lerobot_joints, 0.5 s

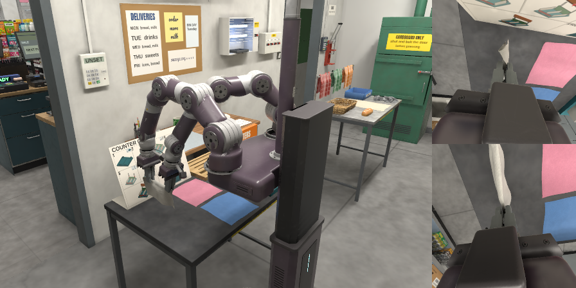R joints -54 41 41 65 -25 28 78, 373 172 154, 23 -1 -97, -4 -100 0, 8. L joints -3 48 25 77 0 29 1, 509 167 149, 2 0 -100, -4 -100 0, 8. Torso joints 849. Base. Camera -548 936 832, 60 -70 -37, -76 -65 -1
{"right_j1.pos": -54.4, "right_j2.pos": 41.4, "right_j3.pos": 40.7, "right_j4.pos": 64.6, "right_j5.pos": -24.6, "right_j6.pos": 27.9, "right_j7.pos": 78.1, "right_grip.pos": 8, "left_j1.pos": -3.0, "left_j2.pos": 47.8, "left_j3.pos": 25.1, "left_j4.pos": 77.4, "left_j5.pos": 0.1, "left_j6.pos": 28.6, "left_j7.pos": 0.6, "left_grip.pos": 8, "t1.pos": 848.9, "forward.pos": 0.0, "left.pos": 0.0, "turn_left.pos": 0.0}

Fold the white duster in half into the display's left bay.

{"right_j1.pos": -52.6, "right_j2.pos": 32.1, "right_j3.pos": 41.4, "right_j4.pos": 72.0, "right_j5.pos": -23.6, "right_j6.pos": 28.6, "right_j7.pos": 73.6, "right_grip.pos": 5, "left_j1.pos": -5.2, "left_j2.pos": 42.2, "left_j3.pos": 23.5, "left_j4.pos": 80.0, "left_j5.pos": 0.2, "left_j6.pos": 33.5, "left_j7.pos": 4.5, "left_grip.pos": 5, "t1.pos": 848.8, "forward.pos": -0.1, "left.pos": -0.2, "turn_left.pos": 0.0}
